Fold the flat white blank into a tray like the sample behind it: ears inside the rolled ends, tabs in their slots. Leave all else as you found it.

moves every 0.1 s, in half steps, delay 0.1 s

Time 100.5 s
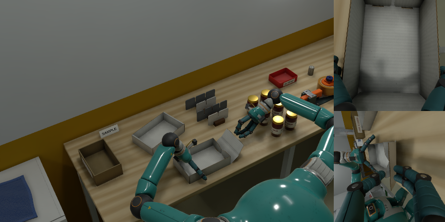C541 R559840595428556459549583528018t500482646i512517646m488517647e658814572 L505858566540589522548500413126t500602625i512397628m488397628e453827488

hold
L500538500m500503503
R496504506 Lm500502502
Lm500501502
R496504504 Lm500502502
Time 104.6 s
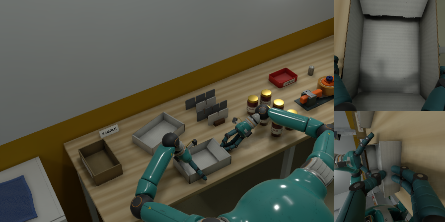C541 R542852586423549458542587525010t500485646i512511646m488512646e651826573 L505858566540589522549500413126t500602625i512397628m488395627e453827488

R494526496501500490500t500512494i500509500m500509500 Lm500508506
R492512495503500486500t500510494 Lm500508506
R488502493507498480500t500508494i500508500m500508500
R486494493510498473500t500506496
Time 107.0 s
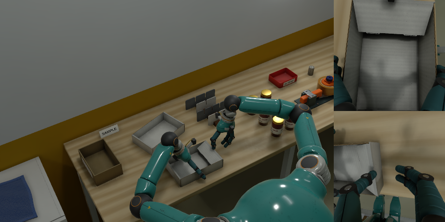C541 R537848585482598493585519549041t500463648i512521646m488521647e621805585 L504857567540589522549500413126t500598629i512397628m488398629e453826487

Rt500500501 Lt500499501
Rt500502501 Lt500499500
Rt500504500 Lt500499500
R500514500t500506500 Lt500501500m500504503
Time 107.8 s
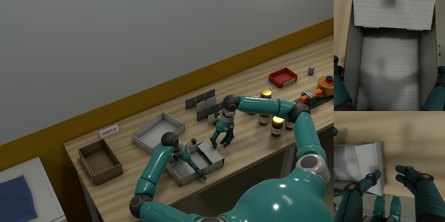C541 R536847585483598493586518548029t500475647i512521646m488521647e620805585 L504857567540589523549501413126t500602626i512397628m488399630e453827487

R460502471500502494500t500504499 Lt500498501
R464512472 Lm500501501
R473528480500500496500
R483540487t500490503
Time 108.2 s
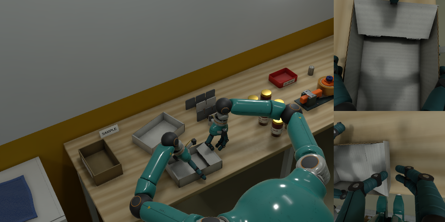C541 R530847580486599493587515547014t500490642i512521646m488521647e611805585 L504857567540589522548500413126t500602625i512397628m488399629e453827487

R489552491t500484506 Lm500501501
R496562494t500478509
R500568496t500473512
R504570498t500470513 Lt500498501
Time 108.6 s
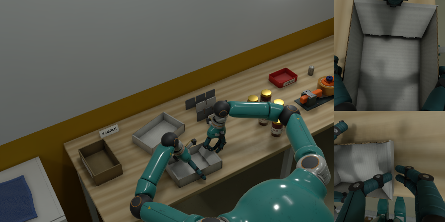C541 R527849578485599493586516548006t500498634i512521646m488521647e609806585 L505857567540589523548500413126t500602625i512397628m488398629e453827487

R498504506500500500500t500466515 L498504504
R498502506t500464516
Rt500464513
Rt500472507
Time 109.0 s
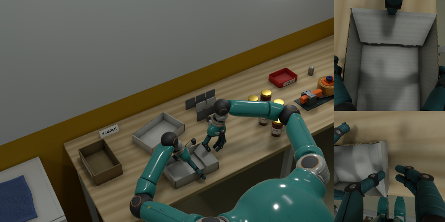C541 R527848579485599493586517548023t500481643i512521646m488521647e609806585 L504857567540589522548500413126t500601626i512397628m488398629e453827487

Rt500475505 Lt500501500
Rt500480503 L500504502
Rt500487502
Rt500492501
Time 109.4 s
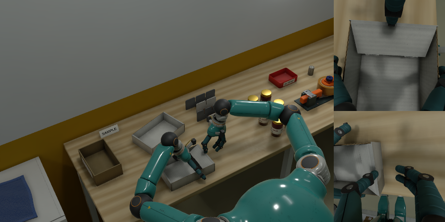C541 R527847579483598493586518548038t500466648i512521646m488521647e610806585 L504857567540589523549500413126t500602625i512397628m488398629e453827487

Rt500497501
R500516500t500493500i500505500m500505500
R502508500t500495500
R504498502t500497499
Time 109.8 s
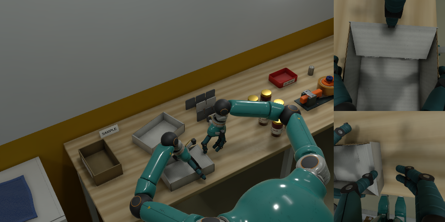C541 R527847579483598493586518548042t500464648i512523646m488523647e610806585 L504857567540589523549500413126t500602625i512397628m488398629e453827487

R502486500t500500499
R502476500t500502499 L500504500
R500472502t500505499
R500478502t500507499 Lm500501501
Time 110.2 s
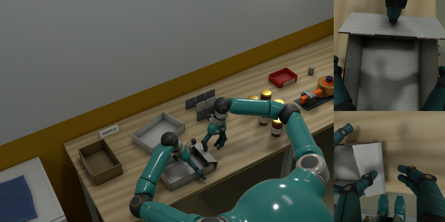C541 R527844579485599493586517548044t500465647i512526646m488526647e609805585 L504857567540589523548500413126t500602625i512397628m488398629e453827488

Rt500507499
Lt500499501
R500500502
hold
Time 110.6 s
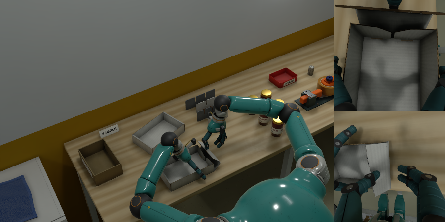C541 R527842579485599493586516548037t500472646i512526646m488526647e609803585 L504857567540589522548500413126t500602625i512397628m488398628e453827488

hold
R500502500
R500502500498500500500t500506500i500495500m500495500 L500498500
R500502500496500504500 L496478498
R500502500495500510500t500502499i500499500m500499500 L483464491t500499501
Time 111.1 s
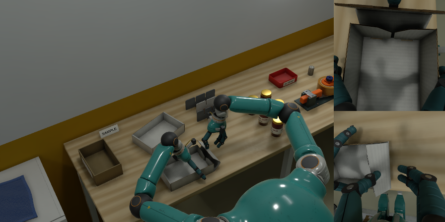C541 R527842579485599493586517548035t500473646i512525646m488525647e609803585 L504857567540589522548500413126t500602625i512397628m488398629e453826488

R502502500491500515500t500510497i500493498m500493498 L454468475
R502502498489500519500t500501500i500499500m500499500 L431482460t500500499m500499499
R500504498489500519500 L421498457500502498500t500501499
R500504500489500519500 L431510462
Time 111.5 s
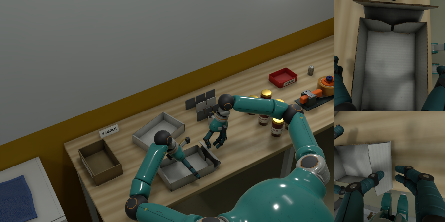C541 R527842579475596487584528546021t500481644i512519646m488519646e614806585 L496851562540589523549500413126t500601626i512397628m488399629e448823482

R502502498489500519500 L456524477
R502502500489500519500 L481532489
R502504500489500519500 L496536498500500500500
R500504500489500517500 L500532500
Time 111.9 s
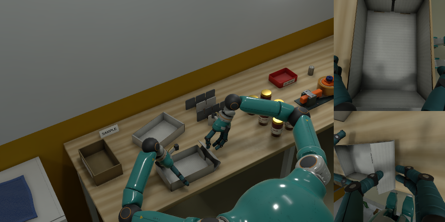C541 R527842578462590480579543543025t500478645i512521646m488521646e621810584 L486855557541588522548500412126t500602625i512397628m488398629e444825474

R500502498491500515500e528510494 L500526500
R500502500495500510500 L500528500
L500528500
R498504502498500502500
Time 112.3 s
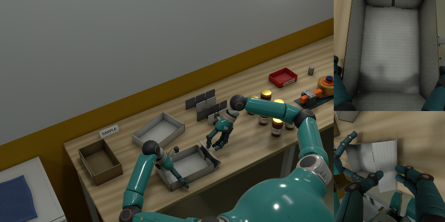C541 R527842578453584474574554540025t500478645i512521646m488521646e627812583 L486858557541588523548500412126t500602625i512397628m488397628e444826473

hold
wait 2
Lt500499501
R498500500
hold
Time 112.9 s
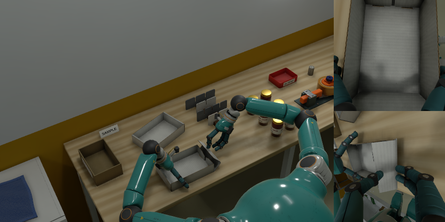C541 R527843578452584474573555540025t500478645i512521646m488521646e627813583 L485858556540589522548500412126t500602625i512397628m488397628e444826474

hold
R498516502
R498532502
R494532498
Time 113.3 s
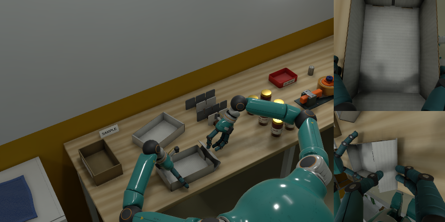C541 R527843578452584474573555540025t500478645i512521646m488521646e627813583 L485858556540589522548500412126t500602625i512397628m488397628e444826474

R486522495
R477508491
R473500490
R473496490 Lt500498501
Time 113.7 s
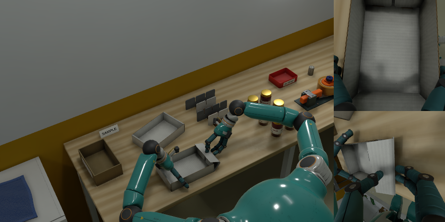C541 R525848576452584474573555540026t500478645i512521646m488521646e626816583 L485858556540589522548500412126t500602625i512397628m488397628e444826474

R477496491
R482498493 Lm500501501
R486500495
Lt500500501
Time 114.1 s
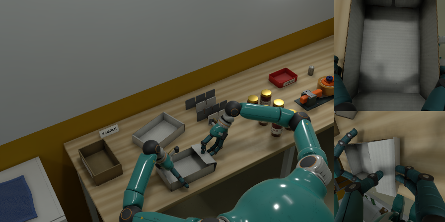C541 R520847574452584474573555540026t500478645i512521646m488521647e621816584 L485858556540589522548500412126t500601626i512397628m488397628e444826474

R496502500
hold
hold
R496508500503500492500
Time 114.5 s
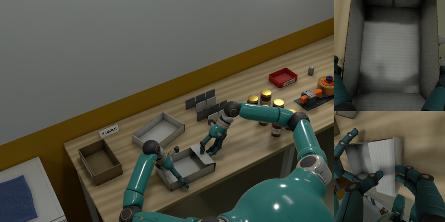C541 R520847573452584474574555540026t500478645i512521646m488521647e620816584 L486858556540589522548500412126t500603625i512397628m488397628e444826474

R494516500507500484500
R492520499511500477500
R492522499512500473500
R492522499514500471500 Lt500498502
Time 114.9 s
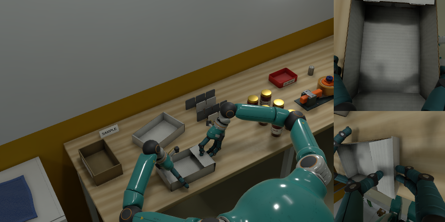C541 R519849573461589478578545542026t500478645i512521646m488521647e615814584 L485858556540589522548500412126t500603625i512397628m488397628e444826474

R492522499516500471500 Lm500502502
R494524498516500471500
R494522498514500475500 Lt500497502
R496512502509500483500
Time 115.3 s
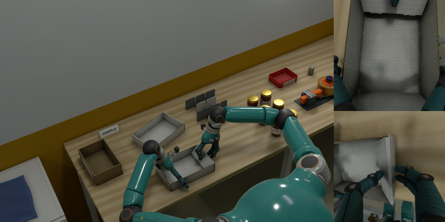C541 R519854572480597489586523546026t500478645i512521646m488521647e604811584 L485858556540589522548500412126t500603625i512397628m488397628e444826474

hold
R498502502 Lm500503503
Lm500504503
hold
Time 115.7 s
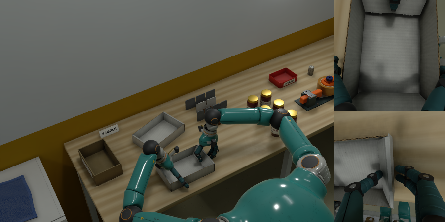C541 R518855573487599493587515547027t500478646i512521646m488521647e599810583 L486858556540589522548500412126t500602625i512397628m488396627e444826474

hold
R500502504i500496500m500495500
R502502504
R502502504i500496500m500495500
R502502504i500496500m500495500 Lt500499502m500500501
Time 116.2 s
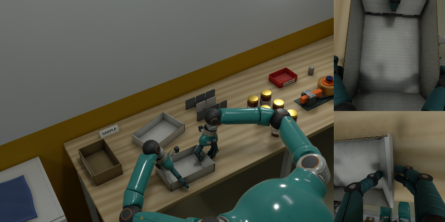C541 R519855573487599493587515547024t500477646i512519646m488518647e600810584 L485858557540589522548500412126t500602625i512397628m488399630e444826474

R502502504500500498500i500496500m500495500
R502500504i500496500m500495500 Lm500501501
R500500504i500495500m500495500
R500500504i500495500m500495500 Lt500497503m500505504
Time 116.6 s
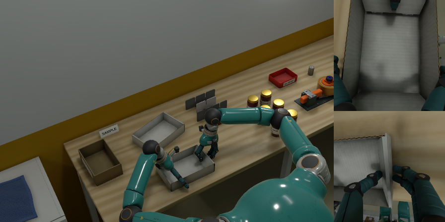C541 R519855573488599493587514547020t500477646i512514646m488513647e600810584 L486858556540589522548500412126t500603625i512397628m488395626e444826474

Ri500495500m500499500
Ri500495500 Lt500496503
Ri500499500m500498499
Rt500514495i500492496m500489496 Lt500496503
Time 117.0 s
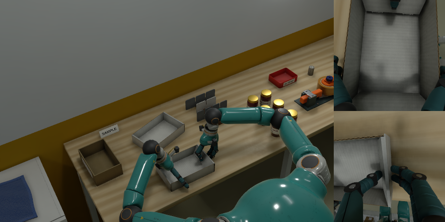C541 R520855573488599493587514547017t500476646i512510647m488511647e600809584 L485858557540589522548500412126t500603625i512397628m488398629e444826474

Rt500525489i500483491m500481491
R498500502t500531484i500477487m500476487
R498496502t500525487i500478488m500477487 Lt500497503m500501501
Rt500524488i500477488m500476487
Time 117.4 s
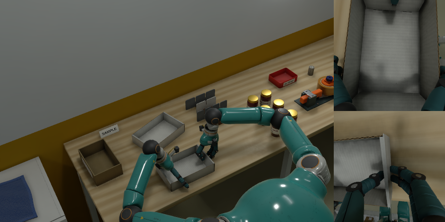C541 R520855573488599493587514547006t500485643i512507645m488507646e600809584 L485858557540589522548500412126t500602625i512397628m488399629e444826474

Rm500477488
hold
Rt500521489 Lm500501501
R496498500 Lt500496503
R494502500
R494508500
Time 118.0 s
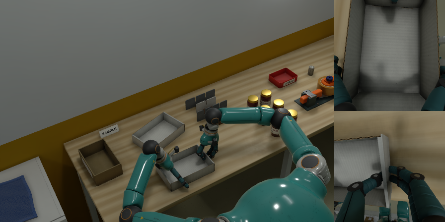C541 R520855574489599493587513547001t500487643i512505645m488505645e600809584 L485858557540589522548500412126t500602625i512397628m488398628e444826474

R496510500
R496514500
R496518500
R496522500
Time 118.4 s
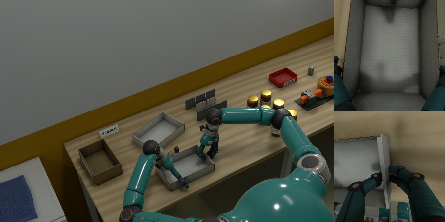C541 R520856574488599493587514547001t500487643i512505645m488505645e601810584 L485858557540589522548500412126t500601626i512397628m488398628e444826474

hold
Rt500523487i500481490m500480489 Lt500498502
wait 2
R496512500t500512495i500490496m500489496
R498506500t500499500i500499500m500499500
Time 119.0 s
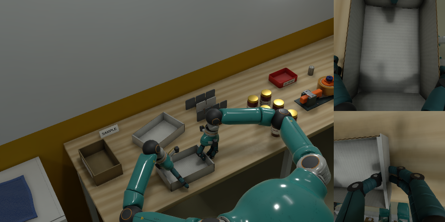C541 R520856574488599493587514547001t500487643i512504644m488505645e601810584 L485858557540589522548500412126t500602625i512397628m488398628e444826474

R498502500t500499500i500501500m500501500 Lt500498503
R500498500t500498500i500503500m500502500
R498486500t500497500i500503500m500503500e502486502
R498472500498500502500t500491501i500513500m500513500e502480502
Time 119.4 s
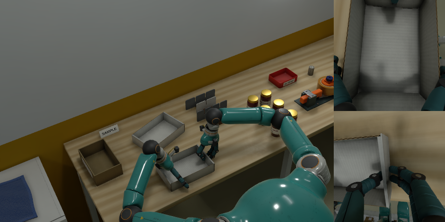C541 R520855573488599493587514547006t500484643i512507645m488507646e601810584 L485858557540589522548500412126t500604625i512397628m488398628e444826474

R498452502498500504500t500487501i500517501m500521500e504476502 Lt500495504
R500432502497500508500t500491502m500517501e506470502 L500522500
R510426501493500512500t500497501i500509501m500509501e528472504 L500496500t500495504
R522426501489500519500t500500501 L500464500
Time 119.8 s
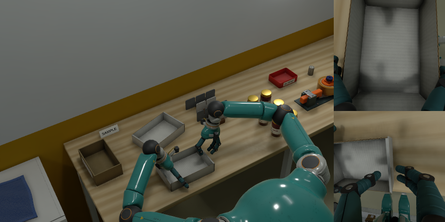C541 R520843573483598491586519547034t500472645i512523646m488525646e602805584 L485858556540589522548500412126t500603625i512397628m488398628e444826474

R538438496487500523500 L500424500
R552448493486500527500i500502500 L498398496t500501499m500500501
R560458492484500529500 L489400481t500503497m500499499
R560462492484500529500 L478412465
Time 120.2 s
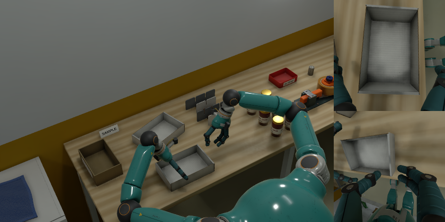C541 R529830572466592482581538544036t500473645i512525646m488526646e616802585 L485842556541588522548500412126t500600628i512397628m488398629e443819475

R557462490484500529500 L464428444
R553462491486498527500 L455442429500500498500
R544470493487498521500 L451452421
R532480494491500517500 L453456423
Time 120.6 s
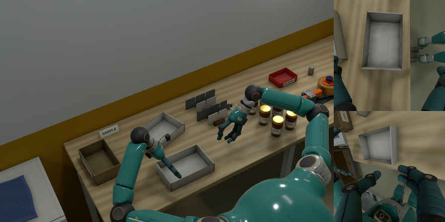C541 R540822570448581472571559539036t500473645i512526646m488526646e638803581 L477827543542588523548500412126t500602626i512397628m488398629e439812467

R516490497495500508500 L462464438
L473474456
L484488477
R500502502
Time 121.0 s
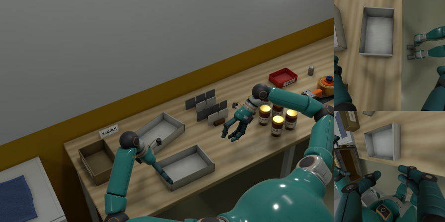C541 R543820569444577469567564537036t500473645i512526646m488526646e645802579 L470819531542588523548500412126t500602626i512397628m488398629e435807455

hold
hold
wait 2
R500500498
R502500498
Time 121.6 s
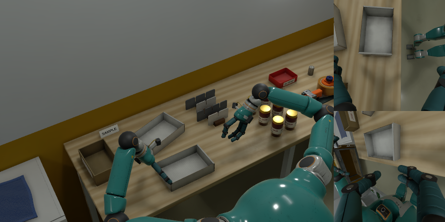C541 R543820570444577469568564537036t500473645i512526646m488526646e645802579 L469819531542588523548500412126t500602626i512397628m488398629e435807454

hold
hold
hold
hold
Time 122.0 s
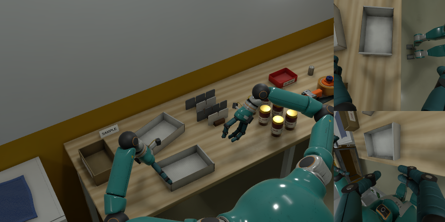C541 R544820569444577469568564537036t500473645i512526646m488526646e645802578 L469819531542588523548500412126t500602626i512397628m488398629e435807454

hold
hold
hold
hold
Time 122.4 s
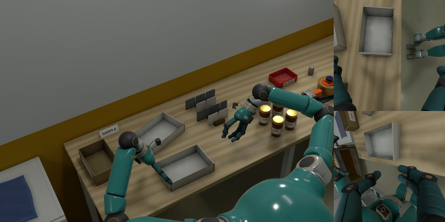C541 R544820569444577469568564537036t500473645i512526646m488526646e645802578 L469819531542588523548500412126t500602626i512397628m488398629e435807454

hold
hold
hold
hold
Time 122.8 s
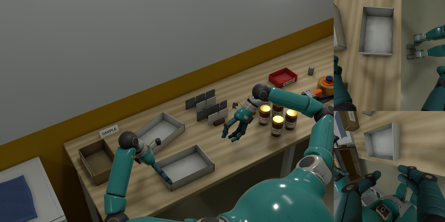C541 R544820569444577469568564537036t500473645i512526646m488526646e645802578 L469819531542588523548500412126t500602626i512397628m488398629e435807454

done
